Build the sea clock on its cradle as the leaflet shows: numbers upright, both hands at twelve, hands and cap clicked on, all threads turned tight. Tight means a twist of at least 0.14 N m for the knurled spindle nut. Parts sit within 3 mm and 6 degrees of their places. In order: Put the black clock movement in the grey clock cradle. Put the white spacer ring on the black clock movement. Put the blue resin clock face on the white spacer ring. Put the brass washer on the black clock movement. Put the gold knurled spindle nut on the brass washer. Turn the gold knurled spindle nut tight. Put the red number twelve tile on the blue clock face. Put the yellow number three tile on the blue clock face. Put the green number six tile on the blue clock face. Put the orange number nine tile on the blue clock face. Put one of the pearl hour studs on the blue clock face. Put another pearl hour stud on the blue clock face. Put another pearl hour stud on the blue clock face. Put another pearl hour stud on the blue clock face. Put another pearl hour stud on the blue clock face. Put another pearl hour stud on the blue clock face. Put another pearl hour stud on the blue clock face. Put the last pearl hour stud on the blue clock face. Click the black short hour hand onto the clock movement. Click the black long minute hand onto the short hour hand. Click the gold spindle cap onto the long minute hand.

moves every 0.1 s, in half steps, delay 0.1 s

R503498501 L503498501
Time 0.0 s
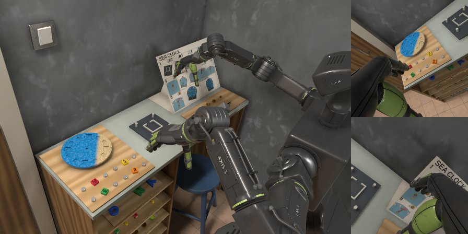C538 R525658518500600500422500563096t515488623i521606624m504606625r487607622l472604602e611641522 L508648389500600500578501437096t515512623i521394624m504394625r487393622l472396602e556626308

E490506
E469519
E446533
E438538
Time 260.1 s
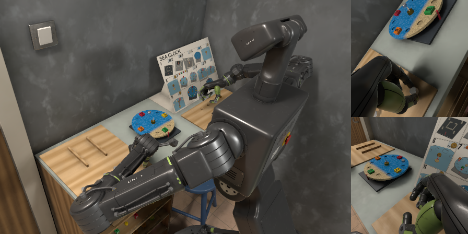C538 R555695529476577440404492527013t517527607i517567608m506543574r490540566l479539560e646632515 L484712440500600500530500405002t515465624i516440625m507457570r490460562l479461556e460657346

L504440542500504500500e480482553
L508456569500504500500m500500497r500499497l500499498e484498583
L510478589500506500500e490508598
L512488595500508500500t502487496m500500497l500499498
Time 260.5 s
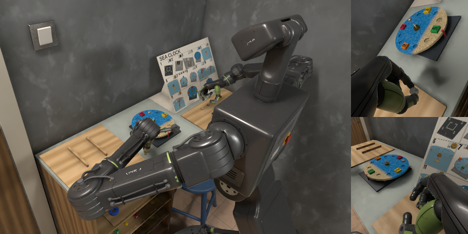C538 R555695529476577440404492527013t517527607i517567608m506543574r490540566l479539560e646632515 L485701449500600500528500404002t515465624i516440625m507457567r491460559l479460553e457654357

L513488598500506500500m500499498r499499498
L512488595502506501500
L512488595502506501500
L512488595503506500500m500499499r500498499l500499499
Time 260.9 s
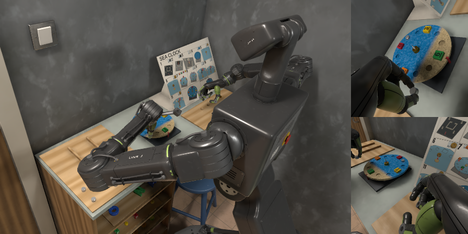C538 R555695529477577440404492527013t517527607i517567608m506543574r490540566l479539560e646632515 L488699471500600499523499403003t515465624i516440625m507456564r490458556l479459552e458656379

L511488597503506500500
L511492597502506501500e529484588
L511494597502508501500
L511500597503508500500
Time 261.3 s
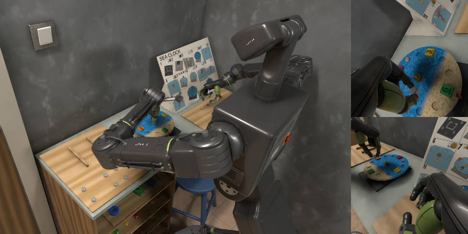C538 R555695529477577440404492527013t517527607i517567608m506543574r490540566l479539560e646632515 L490697493500600499518499402003t515465624i516440625m507455563r490457556l478458551e463654398

L511506594503506500500
L511514584502504501500
L510520570502502501500e548486565
L506528543e531484544
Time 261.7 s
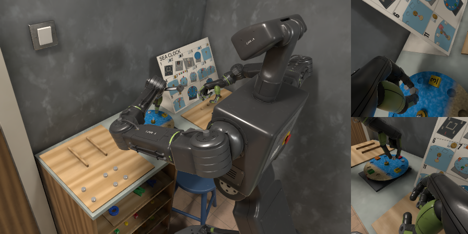C538 R555695529476577440404492527013t517527607i517567608m506543574r490540566l479539560e646631515 L493699514500600499513499401003t515465624i516440625m507455563r490457556l478458551e474652416

L500532518e515488520
L497522503
hold
hold
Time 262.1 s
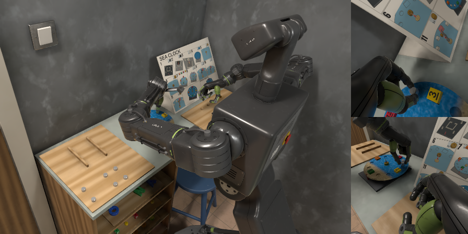C538 R555695529476577440404492527013t517527607i517567608m506543574r490540566l479539560e646631515 L494704520500600500513500401003t515465624i516440625m507455563r490457556l478458551e478649421

hold
L501498496503500500500
L499500494506500499500
L499502494506500499500
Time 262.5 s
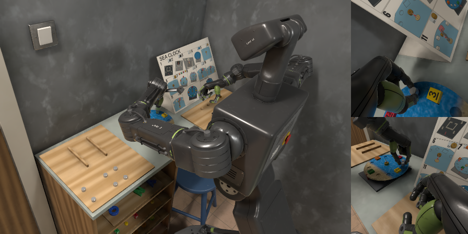C538 R555695529476577440404492527013t517527607i517567608m506543574r490540566l479539560e646631515 L494705520500600501513501401003t515465624i516440625m507455563r490457556l478458551e477650421

L499504494
L500504497
L500504497
hold
